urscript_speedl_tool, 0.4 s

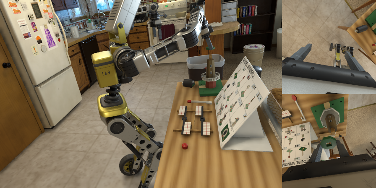R 370 330 1195, 33 94 -9, 24 1 97, 47. L 81 286 1544, 0 100 0, 26 0 -96, 110. Base. Camera 624, -7 43 90, 99 16 0

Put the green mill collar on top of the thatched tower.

speedl(in_tool([0.020, 0.048, 0.065, -0.03, 0.00, -0.04]), a=5) # right
rq_move(171) # right
speedl(in_tool([0.000, 0.000, 0.000, 0.00, 0.00, 0.00]), a=5) # left
rq_move(0) # left
set_base([0.000, 0.000, 0.000])
